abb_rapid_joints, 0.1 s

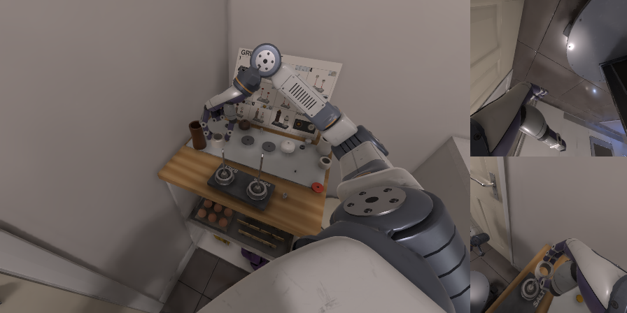R joints 39 57 -15 110 95 -88 1, 471 -258 1059, -21 24 -95, 74 67 1, 32, tips 15 22 124, 24 70 125, 6 69 125, -10 43 56, -22 42 51. L joints 20 33 -83 81 58 -92 70, 117 216 583, -98 2 -21, -19 -46 87, 96, tips 15 12 123, 21 -106 124, 4 -106 125, -13 -107 122, -28 -104 102. Torso joints 701. Base. Head -37 47. Camera 113 -48 1413, 55 -41 -73, -60 -80 0
T_ROB_R: MoveAbsJ [38.7,57.0,-15.1,110.3,94.8,-87.9,1.1], vmax, fine, tool0;
T_ROB_R: g_MoveTo 31.7;
T_ROB_R: Set_thumb [15.0,22.5,124.2];
T_ROB_R: Set_index [24.3,69.5,125.3];
T_ROB_R: Set_middle [6.0,69.0,125.1];
T_ROB_R: Set_ring [-9.7,43.2,55.8];
T_ROB_R: Set_little [-21.9,41.7,51.1];
T_ROB_L: MoveAbsJ [19.6,33.4,-82.6,80.5,58.0,-92.0,70.0], vmax, fine, tool0;
T_ROB_L: g_MoveTo 96.0;
T_ROB_L: Set_thumb [15.0,12.0,123.1];
T_ROB_L: Set_index [21.1,-105.6,124.2];
T_ROB_L: Set_middle [4.0,-106.2,125.3];
T_ROB_L: Set_ring [-12.6,-106.9,121.5];
T_ROB_L: Set_little [-28.2,-104.4,102.2];
Set_torso [701.3];
Set_base [0.0,0.0,0.0];
Set_head [-37.0,47.0];

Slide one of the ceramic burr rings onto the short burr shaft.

T_ROB_R: MoveAbsJ [36.4,58.3,-13.5,111.5,97.5,-88.3,-1.0], vmax, fine, tool0;
T_ROB_R: g_MoveTo 16.9;
T_ROB_R: Set_thumb [17.1,47.3,117.1];
T_ROB_R: Set_index [22.0,56.2,121.6];
T_ROB_R: Set_middle [5.8,56.7,120.2];
T_ROB_R: Set_ring [-9.8,42.6,56.0];
T_ROB_R: Set_little [-21.4,41.3,51.5];
T_ROB_L: MoveAbsJ [19.6,33.3,-82.6,80.5,58.0,-92.0,69.9], vmax, fine, tool0;
Set_base [-0.1,-0.1,0.0];
